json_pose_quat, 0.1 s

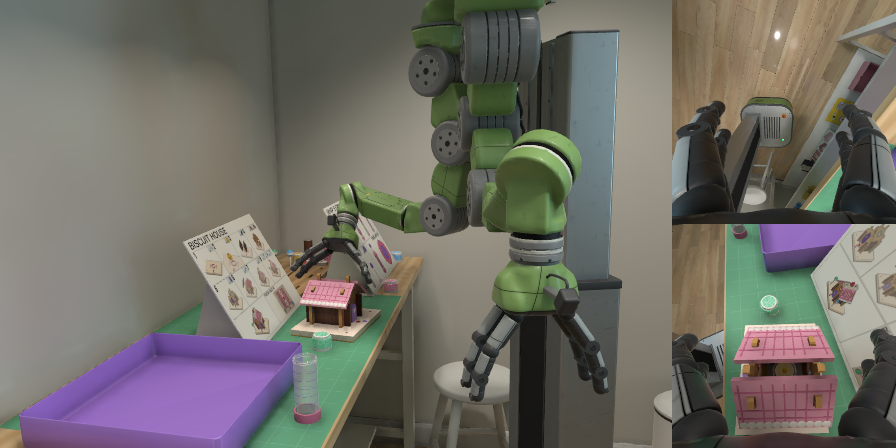R 350 -266 130, 30 62 -72, 90 -44 0, 126, tips 18 -95 132, 18 96 133, -18 96 133, -18 -97 133. L 132 493 190, 0 0 -100, 100 1 0, 126, tips 18 74 147, 18 -74 147, -18 -74 147, -18 74 147. Base. Camera 392 1134 496, -4 -99 -16, -100 5 -3
{"right": {"position": [0.350, -0.266, 0.130], "rotation": [0.196, -0.786, -0.493, -0.317], "gripper": 0.126, "thumb": [0.018, -0.095, 0.132], "index": [0.018, 0.096, 0.133], "middle": [-0.018, 0.096, 0.133], "ring": [-0.018, -0.097, 0.133]}, "left": {"position": [0.132, 0.493, 0.190], "rotation": [0.001, 0.704, 0.710, -0.001], "gripper": 0.126, "thumb": [0.018, 0.074, 0.147], "index": [0.018, -0.074, 0.147], "middle": [-0.018, -0.074, 0.147], "ring": [-0.018, 0.074, 0.147]}, "base": [0.000, 0.000, 0.000]}

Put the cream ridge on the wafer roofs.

{"right": {"position": [0.347, -0.276, 0.140], "rotation": [0.206, -0.775, -0.505, -0.320], "thumb": [0.018, -0.083, 0.141], "index": [0.018, 0.085, 0.141], "middle": [-0.018, 0.085, 0.140], "ring": [-0.018, -0.086, 0.140]}, "left": {"position": [0.132, 0.493, 0.189], "rotation": [0.001, 0.704, 0.710, 0.000]}}
